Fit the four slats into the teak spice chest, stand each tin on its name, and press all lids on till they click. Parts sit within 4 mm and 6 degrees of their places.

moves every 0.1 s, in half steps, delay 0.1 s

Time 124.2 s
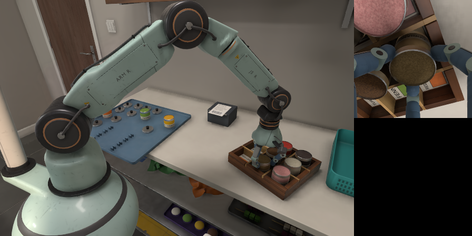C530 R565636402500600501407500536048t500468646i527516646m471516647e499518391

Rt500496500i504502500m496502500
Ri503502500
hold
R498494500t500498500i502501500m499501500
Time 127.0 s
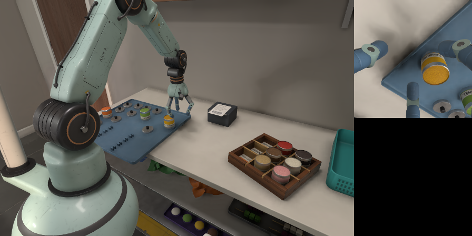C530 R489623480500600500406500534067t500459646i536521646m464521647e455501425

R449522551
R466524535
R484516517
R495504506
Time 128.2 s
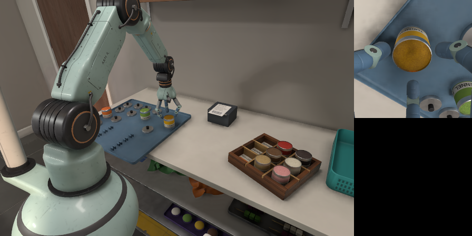C530 R477634492500600500406500533057t500463646i532518646m469518646e452509436

R500520498502500500500t500505500i496498500
Ri496498500m504498500
Ri496498500m499500500
Rt500507498i491495497m509495497
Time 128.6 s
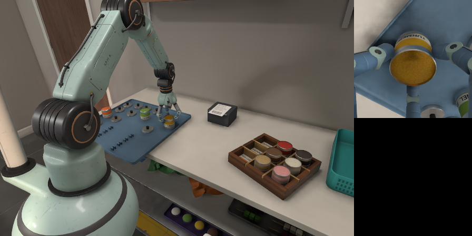C530 R477639492500600500406500533051t500467647i529517647m471517647e453512437

R500496502t500519493i478487490m523486490
R502476500t500529487i467480480m536479479
R509456495t500530486i465480478m537479477
R534448481m536479478
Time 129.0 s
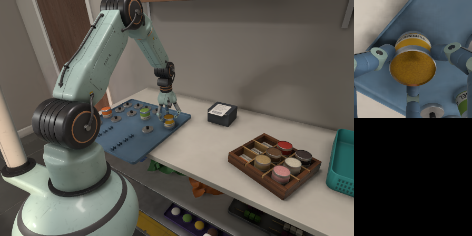C530 R477637492500600500406500533047t500469646i527515646m472516646e453511437

R562450466i465481479
R583462458t500528487
R589474453
R593482451
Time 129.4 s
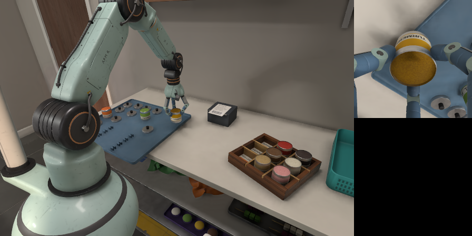C530 R489627485500600501406499533047t500469646i527515646m472517646e457505429

R593488451498502500500
R593492451
R593494453
R591498451
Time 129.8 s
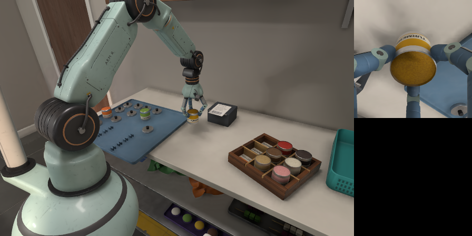C530 R509624475499600500406499534047t500469646i527515646m472517646e466505424

R591500451500502498500
R593498451
R593500451
R595500451
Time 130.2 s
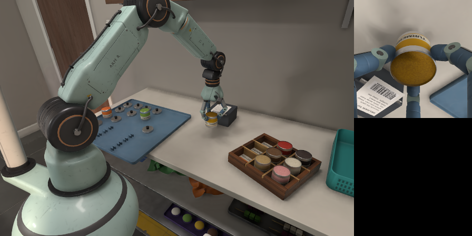C530 R530623464499600500406499535047t500469646i527515646m472517646e476509419

R593500451498502498500
R593500451
R593500451
R593502451
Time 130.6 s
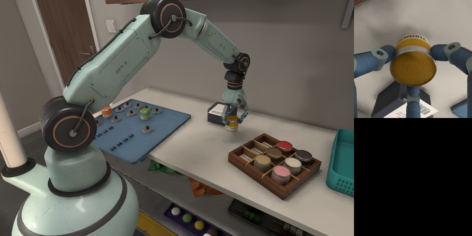C530 R551623453500600500407500536047t500469646i527515646m472517646e487516414

R591502453
R589504453
R583506456
R566510466500502498500
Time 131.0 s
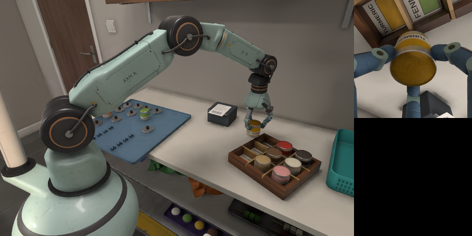C530 R571624442500600500407500536047t500469646i527515646m472517646e498528409

R547514476
R521510488
R506502497500500500500
hold
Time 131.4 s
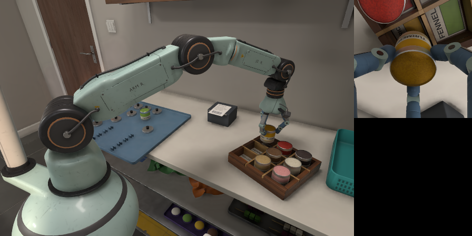C530 R581627437500600500407500536047t500469646i527515646m472517646e504539406

Ri465482479m535478478
R500502500
R502514500
R502526498502500500500
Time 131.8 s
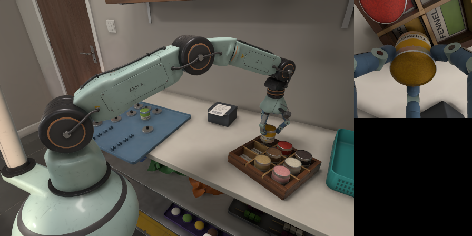C530 R581627437500600500407500536047t500469646i527516646m472516646e504539406

R502536498
R502536498
R500530500
R500522502t500522491i473485486m528483485
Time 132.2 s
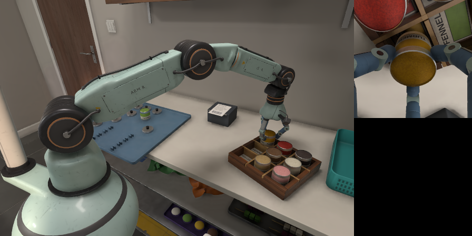C530 R582633437500600501407499536047t500469646i526516646m472516646e505543406

R500512502t500508498i490495497m510494497
R500506500t500499500i501500500m499500500
Rt500497500i503502500m498501500
Rt500495500i504502500m497502500
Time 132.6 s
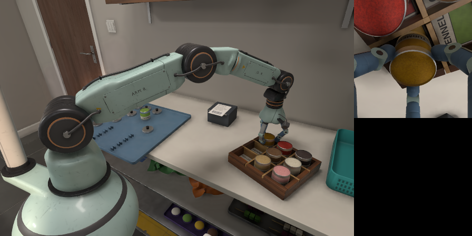C530 R582637437500600501407500536049t500468646i527516646m471517646e506545406

hold
Rt500498500m498501500
R500494500t500499500i502501500
R498466500t500499500
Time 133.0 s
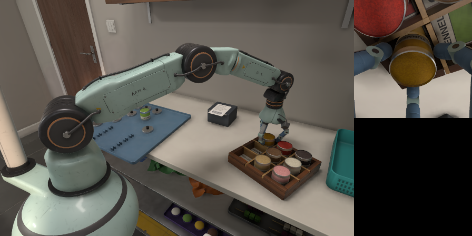C530 R582637437500600501407500536057t500464646i531518646m468519646e506545406

R492438503t500495500i505502500m496502500
R466438519
R438456536500500502500
R417476548
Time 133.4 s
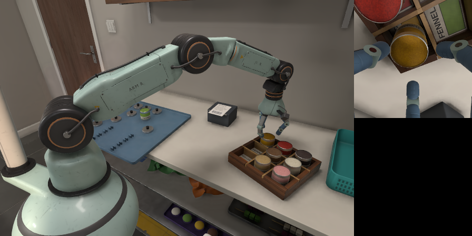C530 R579627438500600501407500536064t500460646i535520646m465520646e502536406

R408492553
R404500555500498500500
R402500555
R404500555
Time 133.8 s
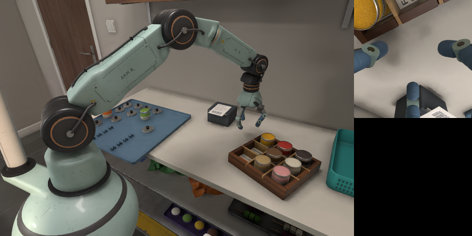C530 R559624450500600501407500536067t500459646i536520646m464521646e491521412

R406500553
R404500555
R404500555
R406500555500498502500
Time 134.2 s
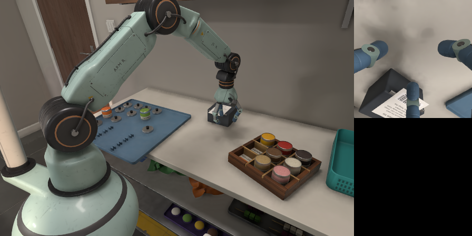C530 R538624461500600501407500536067t500459646i536520646m464521646e480512418

R406500553
R404500555
R404498555
R404500555
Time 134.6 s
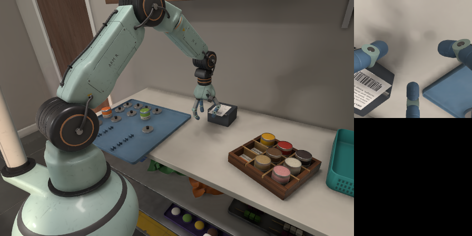C530 R517624473500600500406500535067t500459646i536520646m464521646e470508423

R404500555
R404500553
R404500553500498500500
R406500555
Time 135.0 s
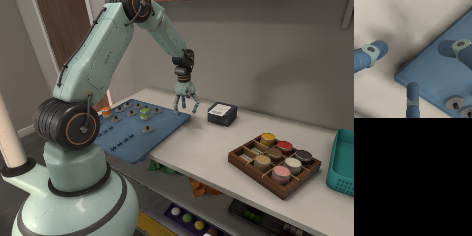C530 R496624485500600500406500535067t500459646i536520646m464521646e459506428

R404502555
R404502555
R404502555
R404504553
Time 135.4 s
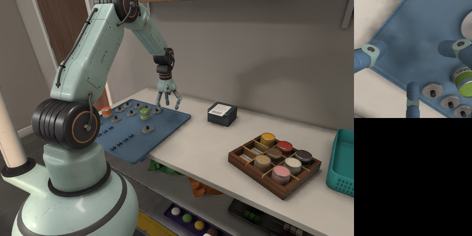C530 R472624499501600500406501534067t500459646i536520646m464521646e447507436

R406504553
R408506553500498502500
R411512551
R428516541
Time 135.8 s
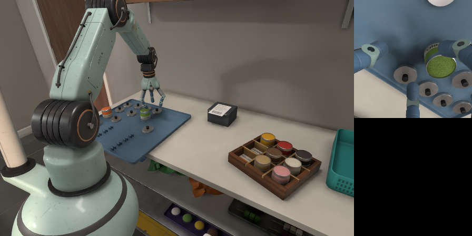C530 R454625509501600500406501534067t500459646i536520646m464521646e440510441

R451518527
R475512514
hold
R500500500
